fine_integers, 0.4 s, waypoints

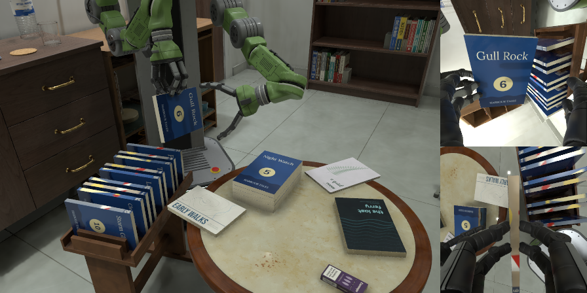R 445 -84 767, 29 2 -96, -68 -70 -22, 7, tips 18 -10 146, 18 13 146, -18 13 146, -18 -10 145. L 485 29 700, -42 -84 -34, 39 17 -91, 126, tips 19 83 141, 18 -83 141, -18 -83 141, -18 83 141. Base. Camera 1478 -254 1150, -83 26 -49, 31 95 -4
44490,-8364,76652,-27499,11610,-3901,746,1842,-1006,14564,1842,1340,14590,-1842,1339,14591,-1842,-1013,14455,48463,2880,70023,-8928,-23201,17340,12610,1864,8272,14139,1842,-8346,14137,-1842,-8342,14109,-1842,8330,14119,0,0,0

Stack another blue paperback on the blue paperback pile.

47133,-8171,78435,-28588,7162,-4503,0,1841,1182,13281,1842,-2065,12559,-1842,-2051,12548,-1842,1994,12697,47039,691,71805,-8376,-22147,18748,12610,1864,8267,14142,1842,-8343,14141,-1842,-8340,14113,-1842,8393,14072,9,-5,4
